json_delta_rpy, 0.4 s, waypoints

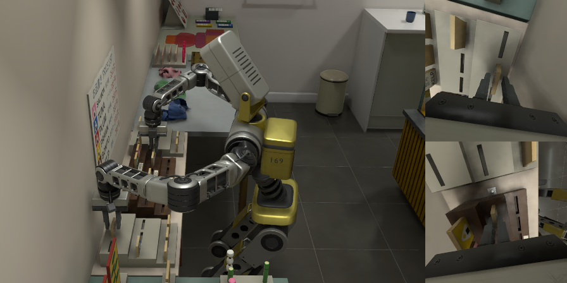R 446 -122 89, 0 0 -100, -98 -20 0, 7. L 436 378 92, 0 0 -100, 98 20 0, 26. Base. Camera -84 1521 1115, 15 -85 -50, -98 -18 3

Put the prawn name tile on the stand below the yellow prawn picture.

{"right": {"position": {"x": -0.1, "y": 0.0, "z": -1.1}, "grip": 0.23}, "left": {"position": {"x": 0.1, "y": -0.2, "z": -0.4}, "grip": 0.00}, "base": {"forward": -0.2, "left": 0.0, "turn_left": 0.0}}
